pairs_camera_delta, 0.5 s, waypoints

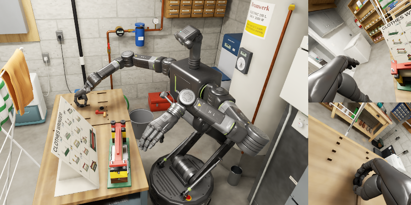R -499 17 1537, -3 84 54, -100 -3 -2, 19, tips 15 29 124, 24 63 125, 6 63 125, -10 40 62, -21 39 56. L -9 159 882, -29 91 31, 69 -3 73, 96, tips 15 12 123, 21 -106 124, 4 -106 125, -13 -107 122, -28 -104 102. Base. Camera 881, 3 -84 -54

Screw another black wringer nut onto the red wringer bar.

R: position x=+27 y=-22 z=-55 rotation rx=+0.1 ry=-2.3 rz=-1.4 grip=-15 thumb thumb_x=+1 thumb_y=+16 thumb_z=-5 index index_x=-1 index_y=-9 index_z=-3 middle middle_x=+0 middle_y=-8 middle_z=-3 ring ring_x=+0 ring_y=+1 ring_z=-4 little little_x=+0 little_y=+1 little_z=-3 | L: position x=+0 y=+0 z=+0
